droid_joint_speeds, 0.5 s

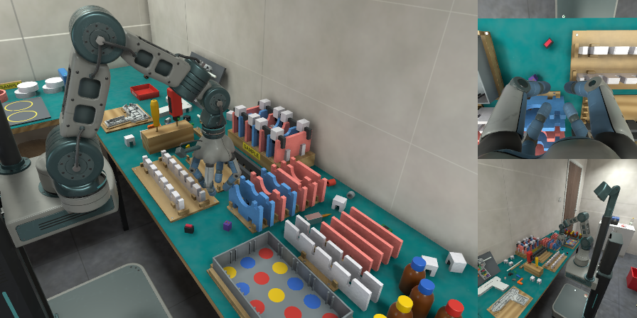R joints 86 -77 13 119 0 47 -53, 397 -218 112, 0 0 -100, 72 70 0, 41, tips 0 -30 157, 30 0 157, 0 30 157, -30 0 157. Torso joints 533. Base. Camera -10 -923 699, 48 70 -53, 83 -56 1

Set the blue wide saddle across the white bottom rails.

[-0.03, 0.47, 0.41, -0.73, -0.01, 0.33, -0.43, 0.74, 0.000, 0.000, 0.000, 0.000, 0.000, 0.000, 0.000, 0.000, 0.000, 0.000, 0.000, 0.000, -0.002, 0.000, 0.000, 0.000]
